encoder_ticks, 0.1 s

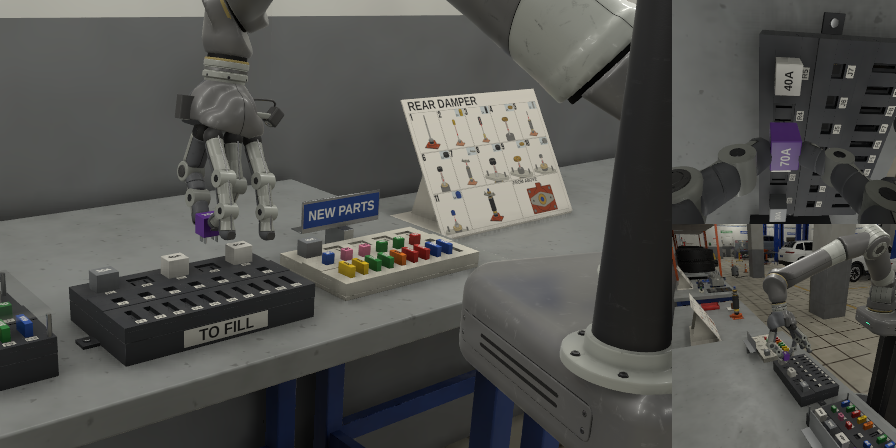R joints -50 49 -43 80 20 84 136, 615 298 983, -11 14 -98, -95 -32 6, 16, tips 0 -20 174, 30 95 176, 0 19 177, -30 95 176. Torso joints 778. Camera -499 547 1317, 89 -35 -29, -35 -94 4
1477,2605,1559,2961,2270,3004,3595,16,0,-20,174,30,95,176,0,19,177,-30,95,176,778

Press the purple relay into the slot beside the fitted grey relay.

1432,2612,1561,2947,2280,3003,3644,2,0,13,156,30,95,176,0,-30,146,-30,95,176,778
